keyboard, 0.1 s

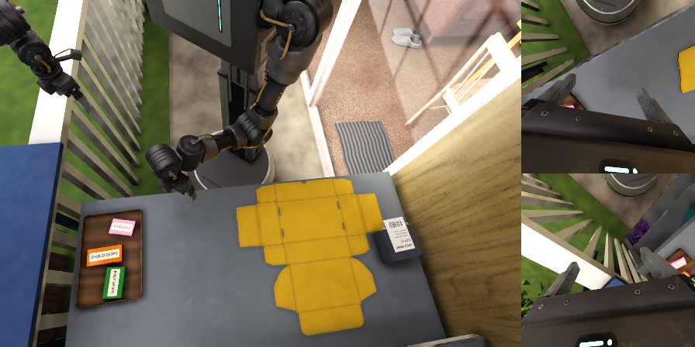R -536 766 569, 0 100 0, 85 0 -53, 110. L -205 893 325, 0 100 0, 85 0 -53, 110. Base. Camera 1023, 7 91 40, 100 -8 0

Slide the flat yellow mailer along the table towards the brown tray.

R> s1 B 0 0 3.6
